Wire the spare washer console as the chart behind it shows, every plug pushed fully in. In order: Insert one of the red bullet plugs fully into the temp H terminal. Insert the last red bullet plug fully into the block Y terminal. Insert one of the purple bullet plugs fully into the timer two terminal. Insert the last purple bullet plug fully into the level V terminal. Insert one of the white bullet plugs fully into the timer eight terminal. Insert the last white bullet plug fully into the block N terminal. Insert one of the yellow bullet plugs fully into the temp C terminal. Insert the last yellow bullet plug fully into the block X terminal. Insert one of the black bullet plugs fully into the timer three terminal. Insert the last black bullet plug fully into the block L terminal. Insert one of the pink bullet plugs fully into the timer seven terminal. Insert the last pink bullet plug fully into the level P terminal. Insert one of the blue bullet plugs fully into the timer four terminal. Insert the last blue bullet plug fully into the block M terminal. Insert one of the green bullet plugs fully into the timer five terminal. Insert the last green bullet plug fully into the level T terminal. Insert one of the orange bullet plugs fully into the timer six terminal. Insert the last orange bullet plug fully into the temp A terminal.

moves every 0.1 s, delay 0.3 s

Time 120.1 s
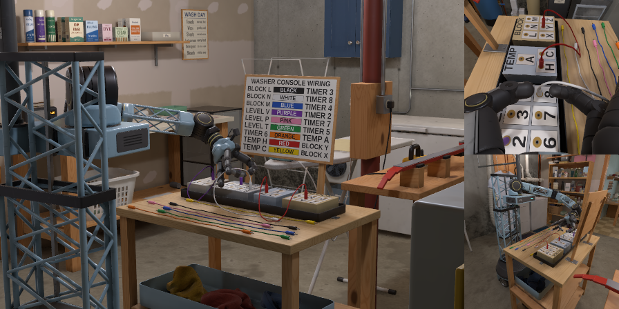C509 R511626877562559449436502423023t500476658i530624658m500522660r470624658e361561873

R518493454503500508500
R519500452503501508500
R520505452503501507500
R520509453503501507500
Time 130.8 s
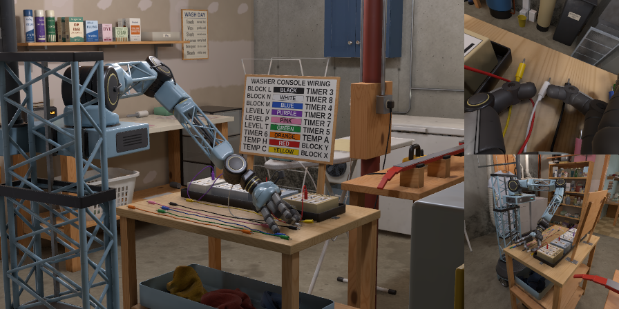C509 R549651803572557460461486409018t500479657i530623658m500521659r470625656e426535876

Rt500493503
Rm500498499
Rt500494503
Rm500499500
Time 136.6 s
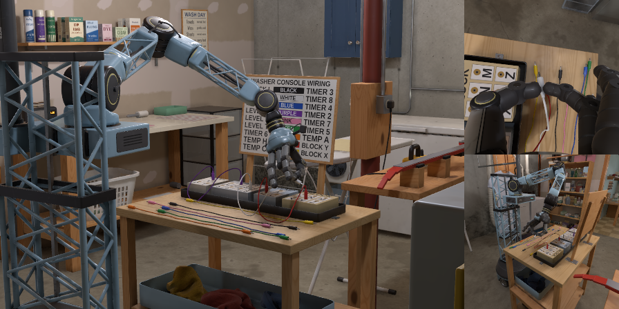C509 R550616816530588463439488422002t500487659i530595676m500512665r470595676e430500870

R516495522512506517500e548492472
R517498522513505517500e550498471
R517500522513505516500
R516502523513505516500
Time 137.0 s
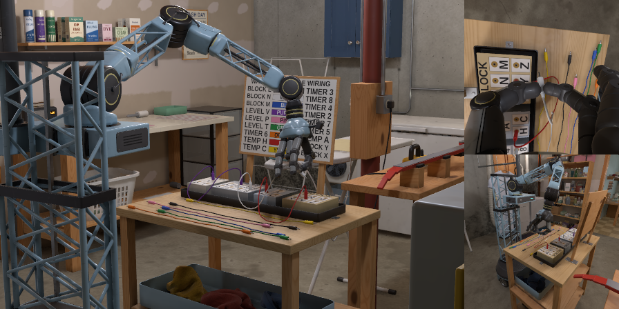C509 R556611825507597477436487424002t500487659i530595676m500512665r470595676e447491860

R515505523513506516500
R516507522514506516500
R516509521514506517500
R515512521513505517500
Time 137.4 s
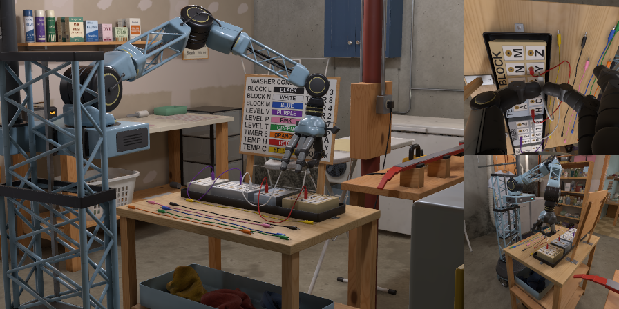C509 R562611834485599493434485427002t500487659i530595676m500512665r470595676e466492849

R513517519513506516500
R511522516513506516500
R507527510512505514500e538538463
R505529506510504511500e532536468
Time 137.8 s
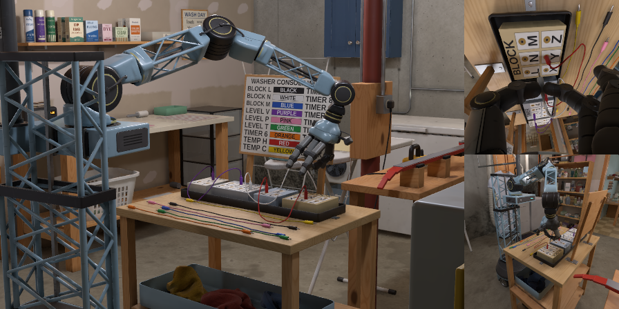C509 R567613842466594509432482429002t500487659i530595676m500512665r470595676e485501836

R502524504507503507500
R500517503
R499509503
hold
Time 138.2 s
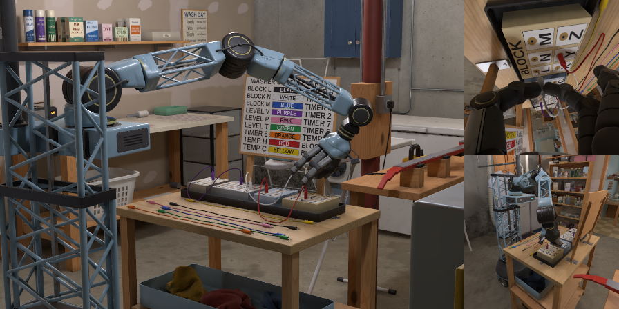C509 R571622847450582526431480431002t500487659i530595676m500512665r470595676e499516822

hold
hold
R500505500
R499509500
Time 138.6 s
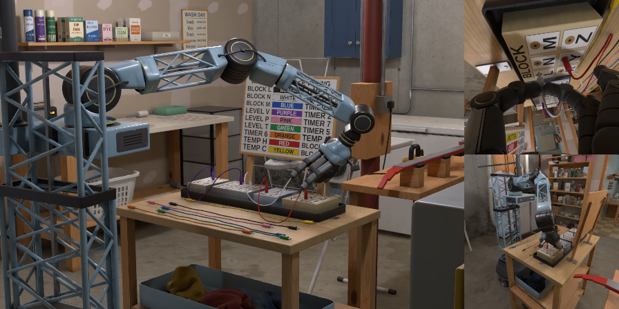C509 R571626847449581528431480431002t500487659i530595676m500512665r470595676e501520820

R499511500
R499509500
R500506500
R500505500
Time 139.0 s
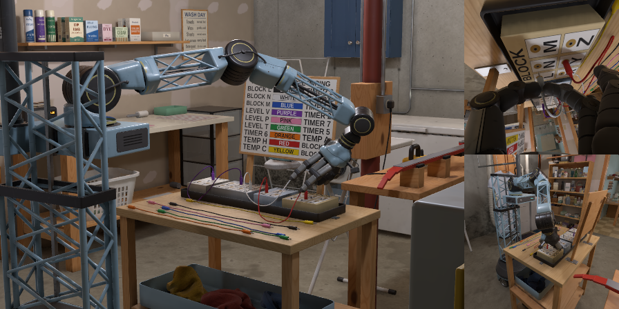C509 R570628847449581528431480431002t500487659i530595676m500512665r470595676e502521820

R500504500
R500504500
R500503500
R500504500
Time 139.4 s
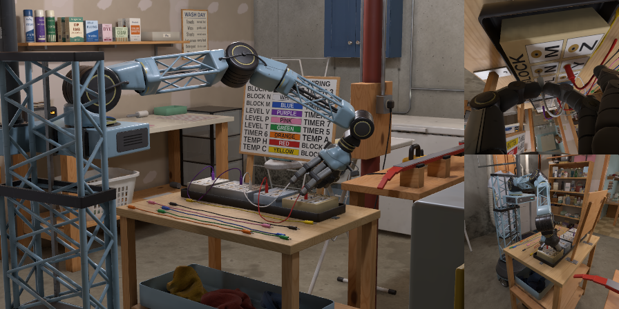C509 R570631847449581528431480431002t500487659i530595676m500512665r470595676e502523820

hold
hold
hold
R500503500
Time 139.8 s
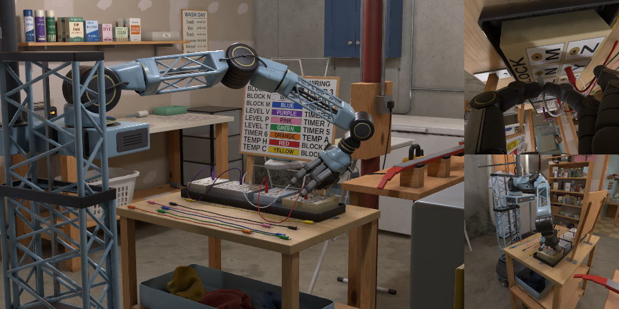C509 R570631847449581528431480431002t500487659i530595676m500512665r470595676e502524820

R500504500
R500506500
R500505500
hold
hold
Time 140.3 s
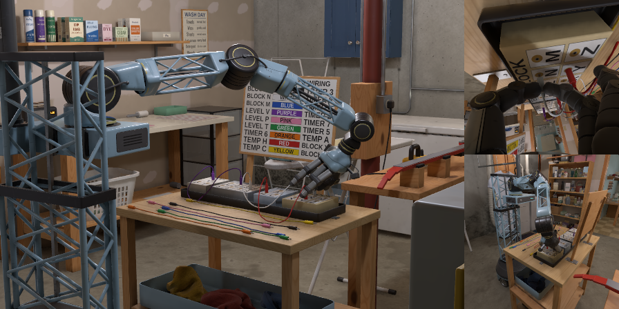C509 R571632847449581528431480431002t500487659i530595676m500512665r470595676e502525819

Rt500512492m500476484
R500502500499500499500t500500501m500499500
R500501500498499492500t500499500m500501500
R499499501495499485500
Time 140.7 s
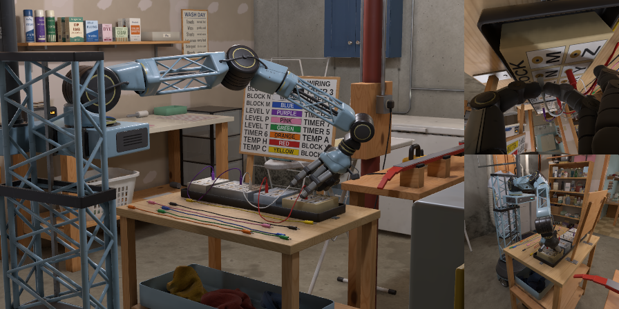C509 R571633847449581528431480431002t500487659i530595676m500513665r470595676e503525819

R497492502494498481500t500498500m500502500
R495487502493498480500t500498500m500502500
R494486502493498479500t500495500i500502499m500505499r500502499
R492487503493498480500t500503499i500530481m500493495r500530480
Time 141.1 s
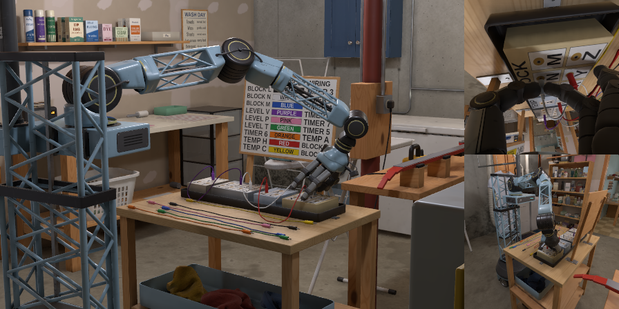C509 R571633847459588525429486431003t500486659i530595676m500513665r470595676e499520824

R493492503495499487500t500506499
Rt500506499
Rt500505500m500494499
R501501500t500499500m500494499
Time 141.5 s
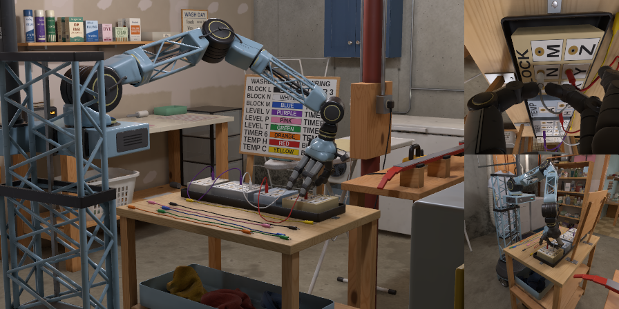C509 R569629848483597516429500430005t500485658i530609668m500513662r470609669e483503838

Rt500503497i500499500m500492495r500499501
R499503501500499500500t500513491i500494505m500478485r500494505
R500503500t500521485i500493506m500469474r500493506
R500503499t500523484i500492506m500466471r500492506
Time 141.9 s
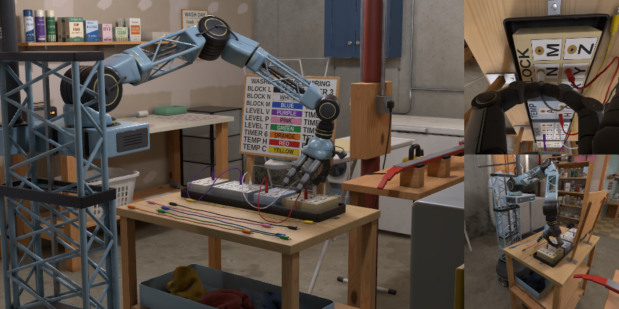C509 R569628848485598515429500430000t500487659i530624657m500509662r470625657e480501841

R500505499i500492506r500492506
R500508499i500492506r500492506
R500510499i500492505r500492505
R500512499i500492505r500492505
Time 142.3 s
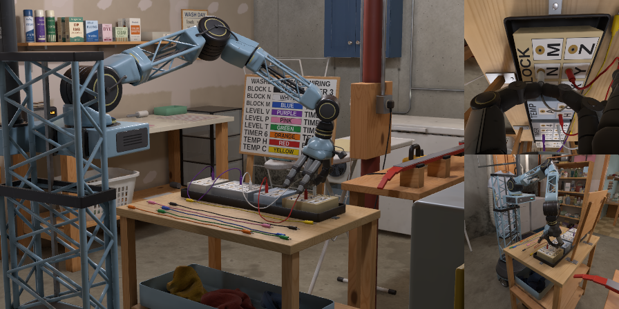C509 R569629848485598515429500429000t500488658i530616664m500509661r470617663e480502841

R500512500i500492505r500492505
R499513500i500492505r500492505
R499515500i500492504m500465471r500492505
R499517500i500493503r500492504
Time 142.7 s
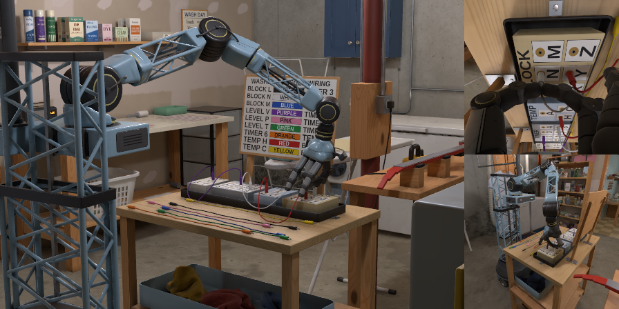C509 R569630848485598515429500429000t500488658i530607670m500509661r470607669e480502841

R498517500
Ri500496502
R498517500r500497501
hold
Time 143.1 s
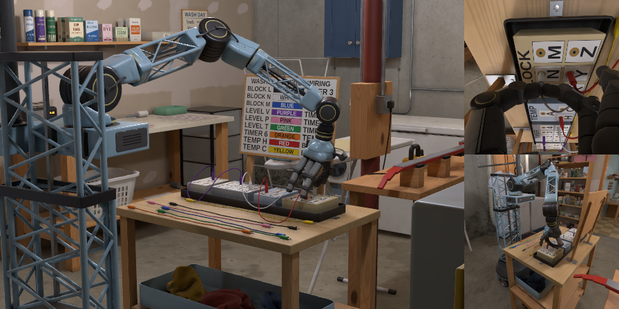C509 R569630848486598515429501429000t500488657i530597675m500510660r470598675e481503841

hold
R498512500
R498508499t500522485i500501500m500465473
R498504500t500515490i500508496m500474481r500508496
R498501500t500501497i500518490m500494493r500517491
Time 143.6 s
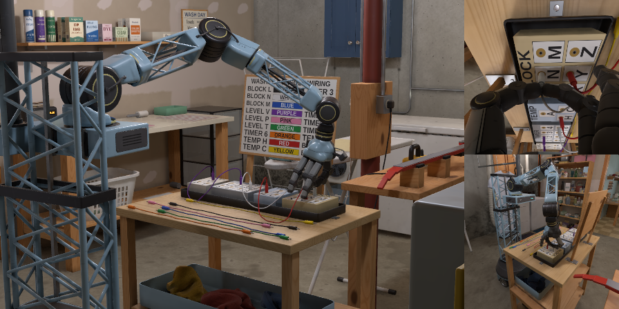C509 R569630848486598515429501429000t500488657i530594677m500510660r470594676e481503841

R498500500t500491500i500528482m500509499r500525484
R499498500t500489500m500513499
R503493497t500488501m500514501r500514490
R507489493t500493501i500505496m500507501
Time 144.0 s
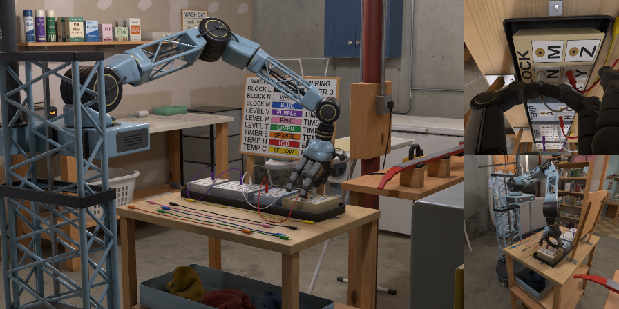C509 R569630848485598515429500429000t500487657i530606671m500509660r470605671e480503841

R507481490t500498501r500505496
R501474492m500499500
R484468503t500501500
R467470513500501500500
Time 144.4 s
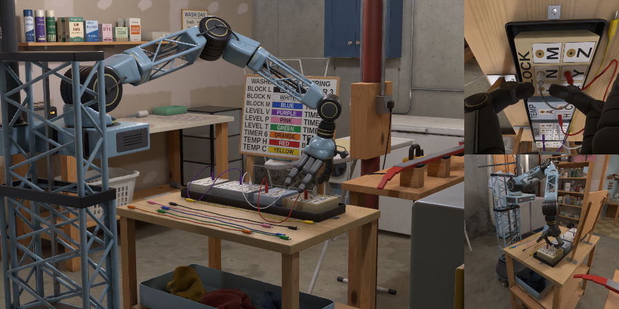C509 R570627846485598515429500429022t500476658i530623659m500522660r470623658e481502840

R456474522500504500500
R452481525499508501500
R451488526500512502500
R451493527500515502500
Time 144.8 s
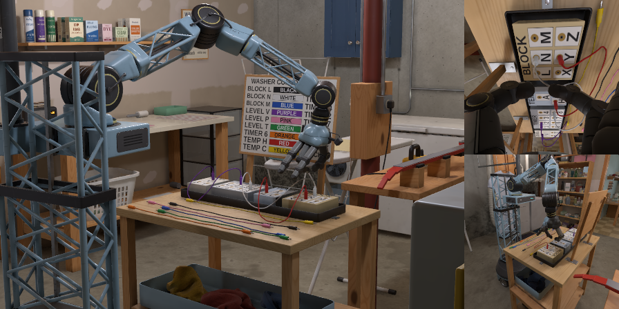C509 R563615848486598516429501430020t500477658i530625657m500521660r470625657e475492841

R450498527500517502500
R449501527500517502500
R449504527500517502500
R449504527501517502500
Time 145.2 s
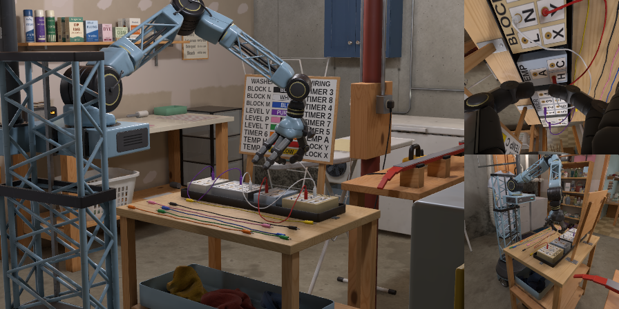C509 R543611859487598518417500444020t500477658i530625657m500521660r470625657e458480848

R450504527501517502500
R450504527501517502500
R450505527500516502500
R449505527500516502500
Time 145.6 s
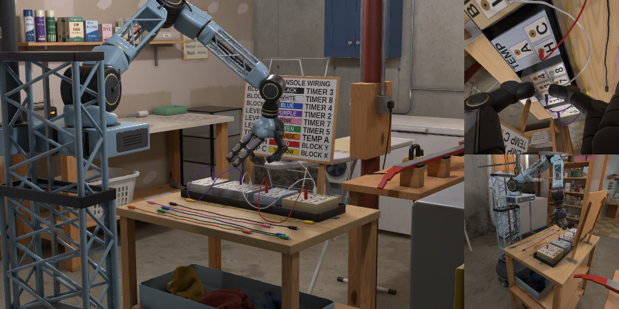C509 R523612870490597522406498466020t500477658i530625657m500521660r470625657e441474853

R450505526500517502500
R450505526501517501500
R451509525501517501500
R452514525501517501500
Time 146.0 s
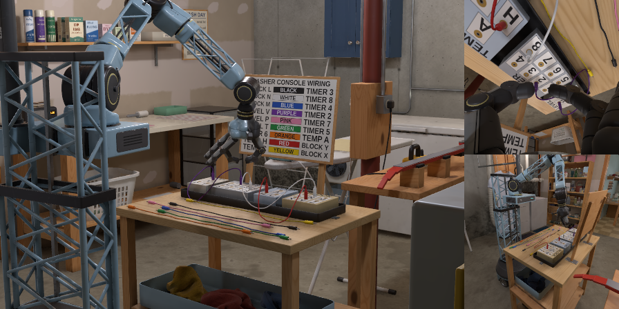C509 R503614881493597524401496488020t500477658i530625657m500521660r470625657e425470857

R454521524500517502500
R457527523500516502500
R462532520501516502500
R467534518501516501500e477520513
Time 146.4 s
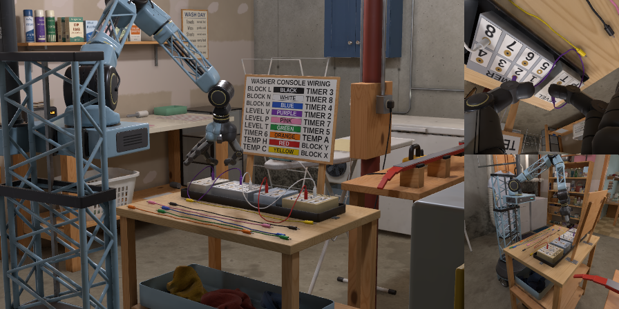C509 R484618891498596526401494513020t500477658i530625657m500521660r470625657e409468859

R474530514501514501500e481520512
R479524511501511501500
R487516507501507501500
R492510504
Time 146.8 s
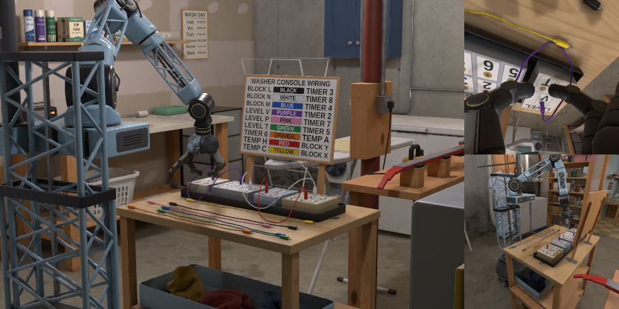C509 R469631899502596526407492535020t500477658i530625657m500521660r470625657e398474863

R497505502
hold
hold
hold
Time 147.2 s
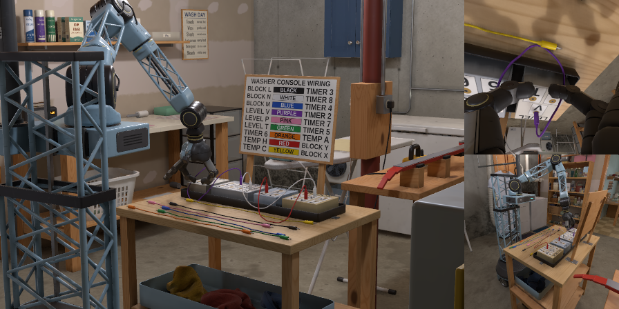C509 R464637902503596527410491543020t500477658i530625657m500521660r470625657e394478866

hold
R499503494500497501500
R498506487501495503500
R498510480502493505500
R497513477502492506500
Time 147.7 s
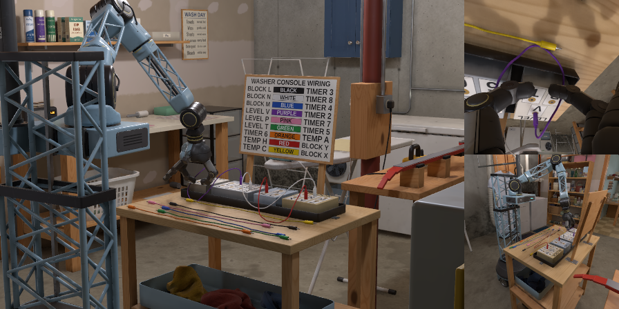C509 R464637902503596527410491543020t500477658i530625657m500521660r470625657e394479866

R497518477502491507500
R497521480502491507500
R499522486502492506500
R499521492502493505500e518521508
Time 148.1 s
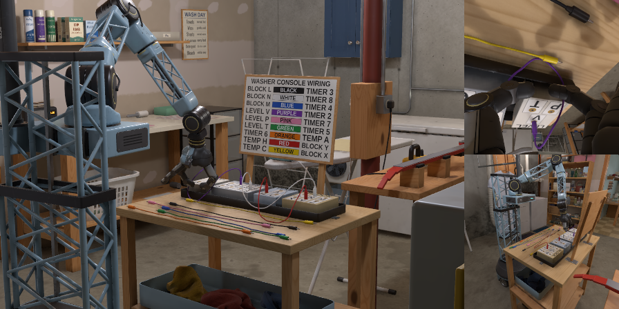C509 R463641895496596529407485535020t500477658i530625657m500521660r470625657e400480867

R499517498
R500513500500498502500
R499508499t500499501
R497504496
